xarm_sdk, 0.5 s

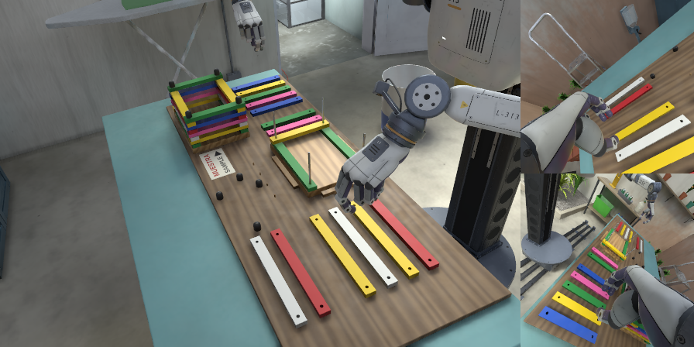R 415 -571 182, 0 0 -100, 10 99 0, 31, tips 15 24 124, 23 70 125, 6 70 125, -10 40 66, -22 39 59. L 598 218 185, 0 0 -100, -99 10 0, 36, tips 15 -21 124, 24 -72 125, 6 -72 125, -10 -40 66, -21 -39 59. Base. Camera 999 694 756, -31 -72 -63, -88 46 -10
right.set_servo_cartesian([415.1, -570.9, 182.0, 180.0, 0.0, 174.2])
right.set_gripper_position(275)
right.move_thumb(15.0, 23.8, 124.2)
right.move_index(23.5, 70.1, 125.1)
right.move_middle(5.9, 69.7, 124.9)
right.move_ring(-9.6, 40.1, 65.9)
right.move_little(-21.6, 38.8, 59.3)
left.set_servo_cartesian([598.4, 217.7, 184.8, -179.8, 0.1, -95.9])
left.set_gripper_position(316)
left.move_thumb(15.0, -21.3, 124.1)
left.move_index(23.8, -72.0, 125.1)
left.move_middle(5.8, -71.9, 125.4)
left.move_ring(-9.7, -40.1, 65.7)
left.move_little(-21.4, -38.8, 59.5)
base.move(0.0, 0.0, 0.0)

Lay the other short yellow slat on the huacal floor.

right.set_servo_cartesian([415.4, -570.8, 82.1, 180.0, 0.0, 174.2])
right.set_gripper_position(260)
right.move_thumb(15.3, 24.4, 123.9)
right.move_index(23.5, 68.6, 125.6)
right.move_middle(5.9, 69.2, 125.8)
right.move_ring(-10.6, 40.1, 65.9)
right.move_little(-21.5, 38.8, 59.3)
left.set_servo_cartesian([577.5, 195.3, 105.1, -179.8, 0.1, -95.9])
left.move_thumb(14.7, -21.5, 124.2)
left.move_index(23.8, -72.4, 125.8)
left.move_middle(5.8, -71.8, 125.5)
left.move_ring(-9.8, -40.0, 65.7)
left.move_little(-21.2, -38.8, 59.5)
base.move(0.0, 0.2, 0.0)
